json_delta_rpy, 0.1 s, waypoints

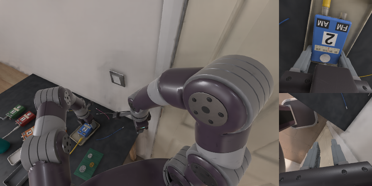R 289 -90 267, 7 0 -100, 100 3 7, 30. L 511 195 25, -1 0 -100, 67 74 -1, 64. Base. Camera 17 -20 832, 63 -17 -75, -26 -97 0

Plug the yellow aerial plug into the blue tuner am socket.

{"right": {"position": {"x": -0.3, "y": 0.3, "z": 0.2}, "rotation": {"roll": 0.1, "pitch": 0.2, "yaw": 0.2}}, "left": {"position": {"x": 0.0, "y": 0.0, "z": -2.0}, "rotation": {"roll": 0.2, "pitch": 0.2, "yaw": -0.8}, "grip": 0.79}}
